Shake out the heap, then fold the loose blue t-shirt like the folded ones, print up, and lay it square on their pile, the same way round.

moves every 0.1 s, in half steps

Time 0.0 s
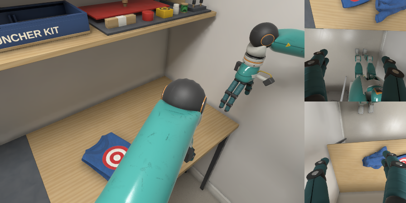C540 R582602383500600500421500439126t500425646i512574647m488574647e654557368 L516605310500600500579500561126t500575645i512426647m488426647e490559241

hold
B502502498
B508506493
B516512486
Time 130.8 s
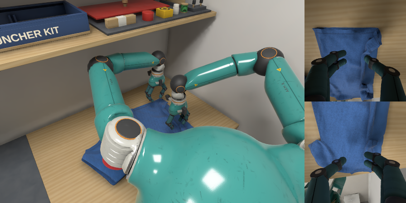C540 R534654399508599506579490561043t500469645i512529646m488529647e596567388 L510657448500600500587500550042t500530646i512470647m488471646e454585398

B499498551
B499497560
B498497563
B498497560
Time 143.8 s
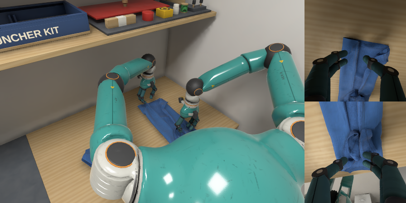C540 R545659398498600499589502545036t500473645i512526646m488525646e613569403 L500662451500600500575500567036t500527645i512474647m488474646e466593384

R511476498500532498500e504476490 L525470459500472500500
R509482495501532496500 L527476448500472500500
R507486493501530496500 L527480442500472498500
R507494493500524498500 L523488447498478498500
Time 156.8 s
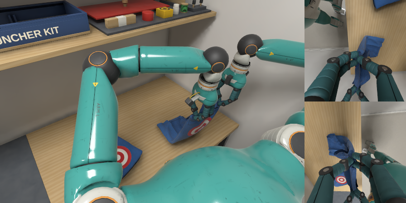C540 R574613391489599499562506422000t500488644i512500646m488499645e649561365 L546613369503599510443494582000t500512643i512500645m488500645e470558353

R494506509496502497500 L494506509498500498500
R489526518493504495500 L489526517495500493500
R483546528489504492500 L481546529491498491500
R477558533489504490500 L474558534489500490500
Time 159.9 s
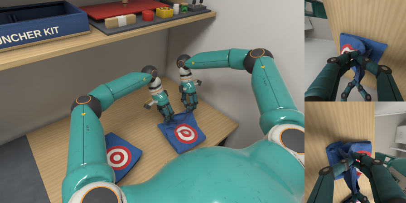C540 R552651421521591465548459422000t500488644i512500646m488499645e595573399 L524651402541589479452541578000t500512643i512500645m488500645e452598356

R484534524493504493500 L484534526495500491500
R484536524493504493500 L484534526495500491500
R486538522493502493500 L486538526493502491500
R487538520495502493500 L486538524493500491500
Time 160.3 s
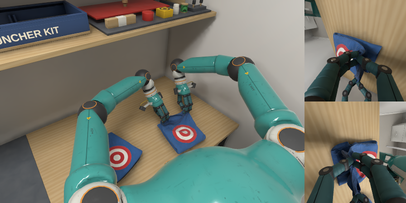C540 R549659426525588459544452424000t500488644i512500646m488499645e584583401 L521659407547585475456547576000t500512643i512500645m488500645e457604357

R489540518495502493500 L489540520495500491500
R491542517495500493500 L489540518495500491500
R492542515493500493500 L491542517495500493500
R494538513495500495500 L492538513497498495500
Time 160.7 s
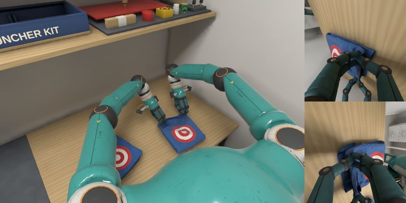C540 R547668430529584455540446426000t500488644i512500646m488499645e572595400 L518668411552580471459553574000t500512643i512500645m488500645e465609358

R495530507496500497500 L494528509499498496500
R497516504 L497516506
R500508502
hold
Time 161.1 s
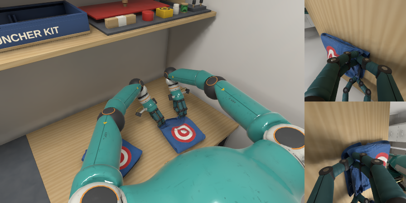C540 R547672431530583453540444427000t500488644i512500646m488499645e566602398 L518672413554579471460555573000t500512643i512500645m488500645e469611358

L500500500500500500500
hold
hold
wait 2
L500500500498500500500
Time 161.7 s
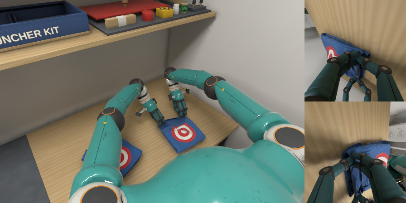C540 R547672431530583453540444427000t500488644i512500646m488499645e566602398 L518672412554579471460555573000t500512643i512500645m488500645e469611358

hold
hold
hold
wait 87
Rt500524487i500482489m500483489 L500500502502500500500t500477487i500516489m500517490
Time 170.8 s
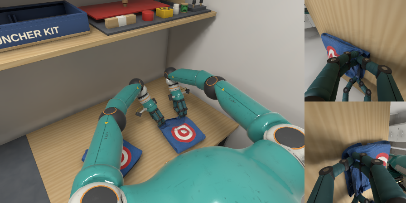C540 R547672431530583453540444427000t500488644i512500646m488499645e566602398 L518672413554578470460556573000t500512643i512500645m488500645e470611358

R500498502502500502500t500509495i500500496m500500497 L498500502t500492495i500499497m500500497
R498498502t500490501i500520501m500521501 L498500502502500502500t500510501i500479501m500480501
R498498502504500503500t500483502i500523501m500523501 L498498502504500503500t500518503i500473502m500475502
R498498502t500479503i500527502m500529502 L500498502504500503500t500521504i500473502m500473503
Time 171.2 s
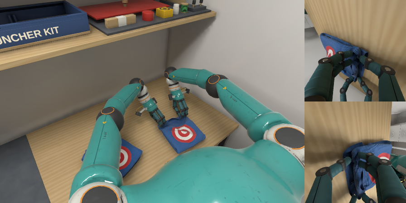C540 R546672432529584455541447426022t500478645i512518646m488516646e568600399 L517672413553580472459553574024t500522645i512481646m488482646e468611358

R499496504504500503500t500488501i500515500m500517501 L498498502502500502500t500512502i500486501m500485501
Rt500496500i500506500m500508500 L500498502502500502500t500503500i500495500m500494500
R500498502504500503500m500501500 L497498504
R498500502t500501500 L497498504502500502500
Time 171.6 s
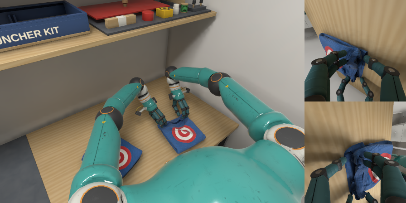C540 R546671432528586457542449425040t500470645i512528646m488528646e570598399 L517671414552581473458552575040t500529645i512472647m488472646e468610358

R497498504504500503500 L498498502504500503500
L498498502
R499496504504500503500 L498498502502500502500
R497490508507500507500 L497490506505500505500
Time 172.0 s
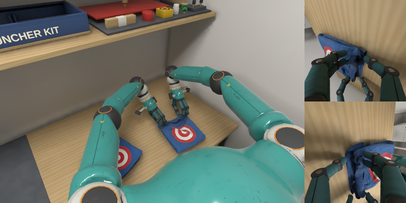C540 R546671433526588459543452423040t500471645i512528647m488528646e571597400 L516671414550583475457549576040t500529645i512472647m488472646e466610358

R494482511513500510500 L493482509511502510500
R494474509516498513500e541446507 L489474508516504513500
R497470508518494517500 L491470505518506515500
R499466506515486519500 L493466503520514513500
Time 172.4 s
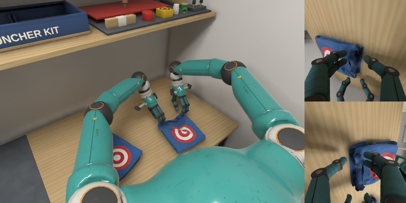C540 R544665435517594471550466420040t500471645i512528647m488528646e580586401 L514665416541590484456535583040t500529645i512472647m488472646e460605358

R504466503511478520500 L498468500519522509500
R504470501507474517500 L498472498519524509500
R502474500507474517500 L499474496519524509500
R502482500507474517500 L499480496517526509500
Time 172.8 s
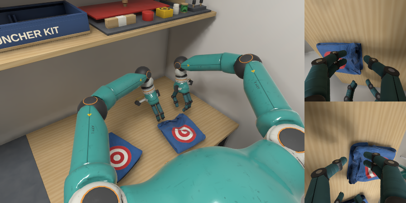C540 R545659436509598480568479430040t500471645i512528647m488528646e590579400 L514659416532594490470520593040t500529645i512472647m488472646e456599357

R504486499506476515500 L500486498515524506500
R502492498503486509500 L500494500510514504500
hold
hold
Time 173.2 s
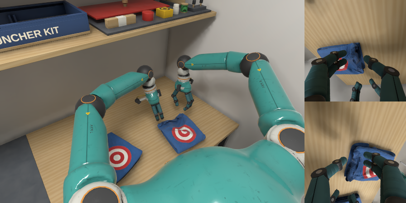C540 R545658436505598482575485436040t500471645i512528647m488528646e595577400 L514658416529595493479514597040t500529645i512472647m488472646e455597357

L500500500500500500500
hold
R502502500500498500500
R502502500500494500500 L500500500502504500500
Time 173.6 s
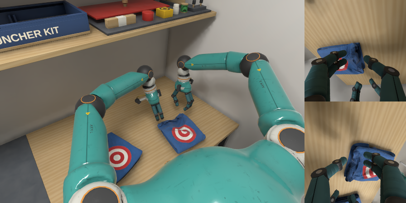C540 R545658436505598482576485436040t500471645i512528647m488528646e595577400 L514658416529595493479513597040t500529645i512472647m488472646e455597357

R500500500502490502500 L500500498504510503500
R500500498501482504500 L501500496505518505500
R505500497503474507500 L503500496507526505500
R507500495503470509500 L505500495509528506500
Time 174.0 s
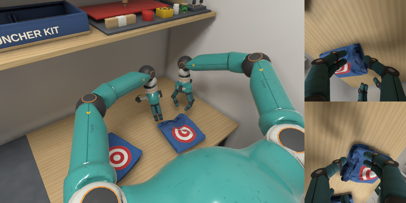C540 R546658435504599485585488449040t500471645i512528647m488528646e597577400 L514658415525597494494508599040t500529645i512472647m488472646e455596357

R505498493503470509500 L505500495511528506500
R505500493503470509500 L503500494511528506500
R507500493503470509500 L503500492509528506500
R507500493503470509500 L503500492509528506500
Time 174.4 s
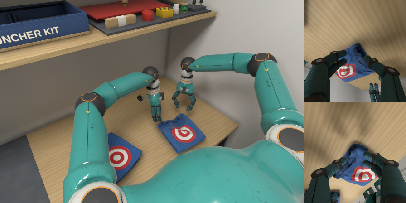C540 R547658434501599488595495469040t500471645i512528647m488528646e602576399 L514658413520598497515500599040t500529645i512472647m488472646e455595357

R507500493503470507500 L506500491509528506500
R507502493503470507500 L506500491509528506500
R507500491503470509500e519494495 L506500491509528506500
R507500491503470509500 L506500491509528506500
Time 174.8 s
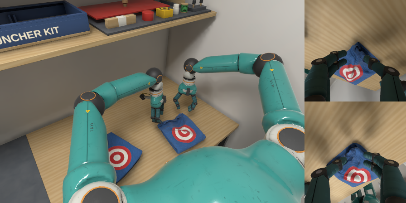C540 R548658432498599490600501492040t500471645i512528647m488528646e606576398 L516658412516599500535494593040t500529645i512472647m488472646e455594357

R509500491503470507500 L506500491509528506500
R509502491503470507500 L506502491507528505500
R509504491503470507500 L506504491505530505500
R510506489503472505500 L508506489505530505500
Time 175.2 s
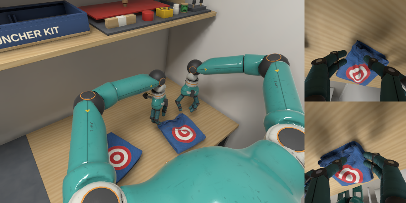C540 R550659430496600492599506515040t500471645i512528647m488528646e611576397 L517658410512599503555491583040t500529645i512472647m488472646e454594357

R510508487503472505500 L508508487505530505500
R510510487503470505500 L508510485505530505500
R512512488505470505500 L510512485503532505500
R512514486505470505500 L510514485503532505500
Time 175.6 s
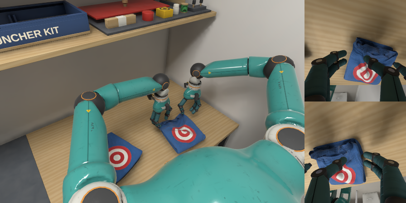C540 R553661427494600494593508537040t500471645i512528647m488528646e615577395 L519661407510599504574490567040t500529645i512472647m488472646e455594357

R512514486503470505500 L510516485505530505500
R512512488503476505500 L508514487504526503500
R507510491502482502500 L508510489502520502500
R505506495502490502500 L505506493502510502500
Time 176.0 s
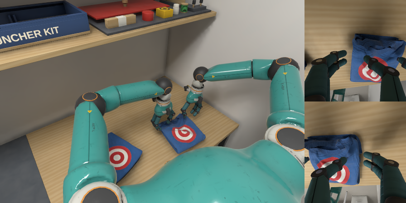C540 R555663425492600495585509552040t500471645i512528647m488528646e619578394 L521663404508600505584491553040t500529645i512472647m488472646e455595357

L502502498502504500500
R500500498500500500500
hold
hold
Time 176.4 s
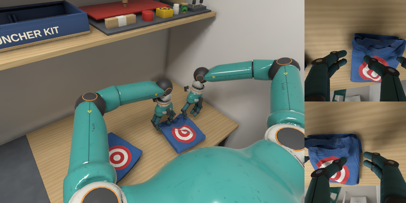C540 R555663425492600495585509552040t500471645i512528647m488528646e620578394 L521663404508600505585490552040t500529645i512472647m488472646e455595357

R500504500 L500504500
R500510500 L500512500
R500520500 L502520500
R500524500e491504505 L502524500
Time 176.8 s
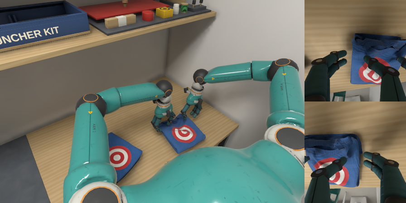C540 R555666425492600495585509552040t500471645i512528647m488528646e619579394 L521666404508600505585490552040t500529645i512472647m488472646e455596357

R500524500 L502524502
R500520502 L502522502
R497520506 L499518506
R494516509 L494514511
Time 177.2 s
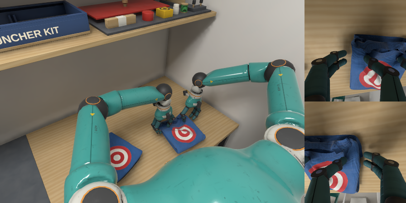C540 R554671426492600495585509552040t500471645i512528647m488528646e618581395 L521671405508600505585490552040t500529645i512472647m488472646e456599358

R492512515 L491512517
R489510520 L487510520
R487508520 L487508520
R487506520 L487506520
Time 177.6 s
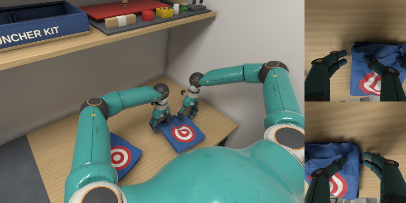C540 R552673430492600495585509552040t500471645i512528647m488528646e614583397 L518673409508600505585490552040t500529645i512472647m488472646e457601358

R489510517 L491510517
R492516511 L494516511
R497516506 L497518506
R499516504 L497516504
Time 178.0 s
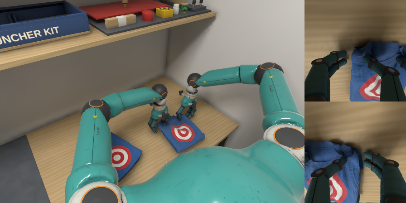C540 R551676432492600495585510552039t500471645i512528647m488528646e611585398 L517676411508600505585490552040t500529645i512472647m488472646e458602358

R500512502 L498510502
L500506500
hold
hold
Rt500500501
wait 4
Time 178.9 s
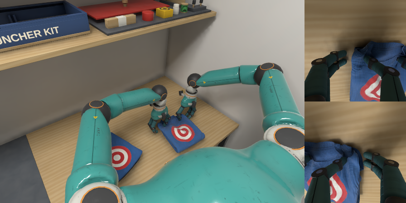C540 R550676432492600495585510552039t500472646i512528646m488528646e611586398 L517677411509599506585490552040t500529645i512472647m488472646e458603358

R500508500498500502500t500502500i500498500m500498500 L500502502t500498500i500502500m500502500
R498508498t500505500i500496500m500495500 L502502502500500500500t500496500i500505500m500505500
R498508498498500502500t500505500 L504502503500500498500
R496508497497500504500t500505500i500496500m500496500 L504504503t500496500i500505500m500505500
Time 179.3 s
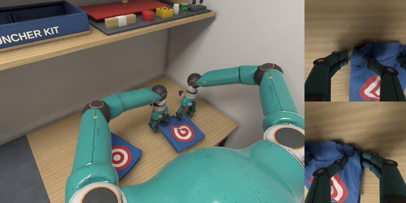C540 R550676432490599494585512552032t500475645i512525646m488524646e611586398 L518677412510599506585489552033t500526645i512476647m488476646e458603358

R498508498497500504500t500505500i500496500m500496500 L504504503500500498500t500496500i500505500m500505500
R498508498497500504500t500505500i500496500m500496500 L504502503t500496500i500505500m500505500
R498508498497500504500t500505500i500496500m500496500 L504502503500500498500t500496500i500505500m500505500
R498508498497500504500t500505500i500496500m500496500 L504502503t500496500i500505500m500505500
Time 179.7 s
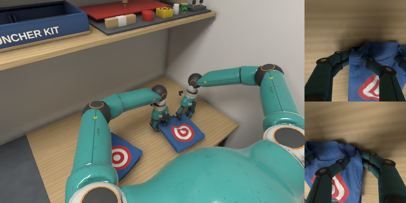C540 R549676431487599492584515552023t500479645i512521646m488520646e612587398 L519677412511599507584487552023t500522645i512481647m488481646e458604358

R498508498497500504500t500505500m500496500 L504504503t500496500i500505500m500505500
R498508498497500504500t500505500i500497501m500496501 L504504503502500498500t500496500i500505500m500505500
R499508496497500504500t500499500i500496501m500496501 L504502503t500496500i500505500m500505500
R499508496496500501500m500495500 L504502503t500496500i500505500m500505500
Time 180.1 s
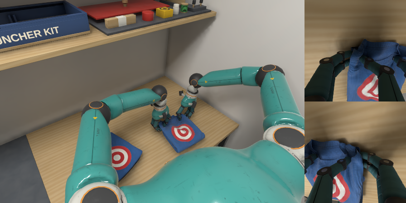C540 R548676431484598491584518552019t500481646i512517647m488516647e613587398 L519677413512599508584485552014t500518645i512487647m488487647e458604357

R497508495496500501500t500499500i500495500m500494500 L504504503500500498500t500496500i500505500m500505500
R497508495497500504500i500495500m500494500 L504504503t500496500i500505500m500505500
Ri500495500m500494500 Lt500496501i500506500m500505500
Ri500495500m500494500 Li500506500m500506500
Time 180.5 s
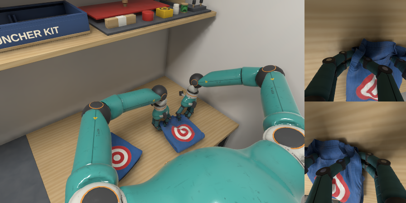C540 R548676430482598490583520551016t500479646i512513647m488511647e614588398 L520677413513599509584484552008t500516646i512490648m488490647e458604358

Ri500495500m500494500 Lt500501500i500507499m500506499
Ri500494500m500493500 Lt500501499i500508499m500507499
Ri500494499m500493499 Lt500500499i500508499m500508499
Ri500494499m500492499 Lm500507499
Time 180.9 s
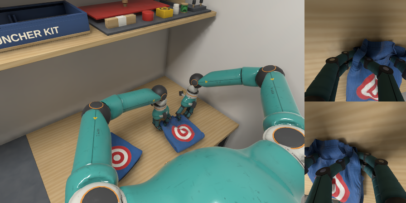C540 R548676430482598490583520551013t500478646i512509647m488507648e614588398 L520677413513599508584484552006t500518646i512495648m488495648e458604358

Ri500493499m500493499 Lt500486495i500511494m500510495
Lt500474488i500520488m500519489
Ri500493499 Lt500466481i500526483m500525484
Rt500503499i500495499 Li500525485
Rt500513496i500491496m500489495 Lm500523486
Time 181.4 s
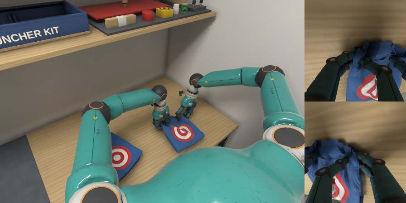C540 R548676430482598489583521551011t500477646i512506648m488504648e614588398 L520677413513599508584484552001t500515645i512497647m488497646e458604358

Rt500525489i500482490m500480489 Lt500469482
Rt500535481i500475484m500473483
R502504500t500533482i500477486 L502500500500500500500
R504498501502500500500 L500494500502500500500
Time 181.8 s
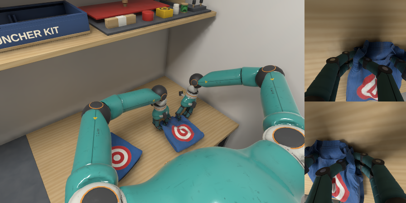C540 R548676430482598489583521552004t500480645i512501645m488501646e613588398 L520677413513599509584484552001t500515645i512497647m488497646e458604358

R504490501504500503500i500479488 L500488498504500503500
R504482501506500503500m500476485 L500480498505500505500
R504476501508500503500 L498474498507500505500
R504472501510500504500 L497472495509500506500
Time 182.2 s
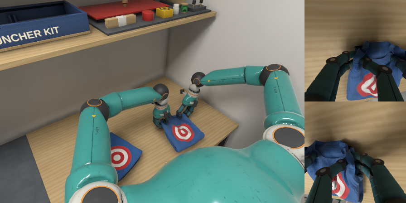C540 R549672430480598493583520552003t500480645i512501645m488501646e617586396 L520673413510599513584485551001t500515645i512497647m488497646e457601358

R504472499510500504500 L499472496507500505500
R502474498508500503500 L499474496508500503500
R502478498508500503500 L499478496508500503500
R502482498506500503500e511482492 L498482498506500503500
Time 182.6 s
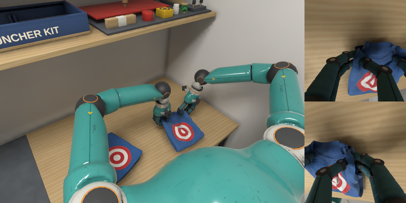C540 R549666430478597500582519554003t500480645i512501645m488501646e621582394 L519667412507598519585484550001t500515645i512497647m488497646e455596357

R502490498 L500490498502500502500
hold
R500502502500500500500
R500500502
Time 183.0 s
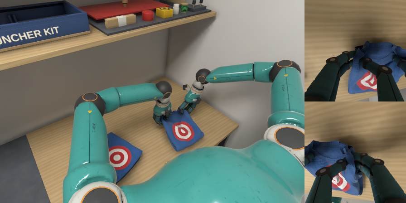C540 R549665430477597501582519554003t500480645i512501645m488501646e621580394 L519665412506598520585485550001t500515645i512497647m488497646e455595357

hold
hold
L500500500
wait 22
R500488498504502503500 L502488498504500503500
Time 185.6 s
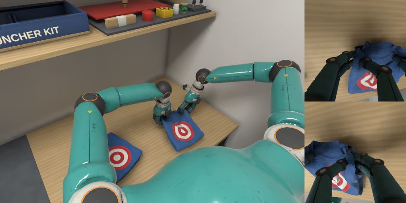C540 R549665430477597501582519554003t500480645i512501645m488501646e621580394 L519665412506598520585485550001t500515645i512497647m488497646e455595357

R503474496506502503500 L503472496508500503500
R501458492509500506500 L501456492509500506500
R500450490511498508500 L500448488511500508500
R498444489511500508500 L498444488511500508500
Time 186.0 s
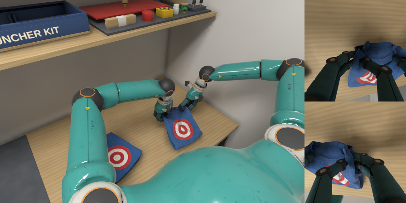C540 R549657429473596508581519555003t500480645i512501645m488501646e626576390 L519657410502596526586485549000t500515645i512497647m488497646e454589357

R496446487511500508500 L496444487511500506500
R492446487511500506500 L490444488511500506500
R490446486511502506500 L488444486511502508500
R485446481509502507500 L482446483509502507500
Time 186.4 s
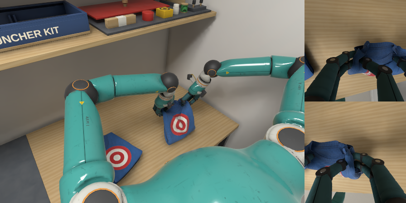C540 R548645426468593516581518556003t500480645i512501645m488501646e631572386 L517645408497594534587485547000t500515645i512497647m488497646e451581355

R481448477509502507500e510476487 L481448479509502506500
R475452476509502506500e504478490 L475452478511500506500
R474456476509502506500e501482494 L472456475509502507500
R470462475507502505500e494484497 L469462477507502505500e488478488
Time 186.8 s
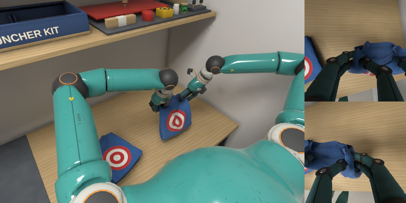C540 R543634421464590523581518556003t500480645i512501645m488501646e633568384 L512634403493591542588486545000t500514645i512497647m488497646e446573351

R466468474508502503500 L467470477506502503500e465478478
R462474474506502503500 L459476475504504503500e460478473
R458470473506502503500 L455468475506504503500
R454478470504504503500 L452478472504504503500
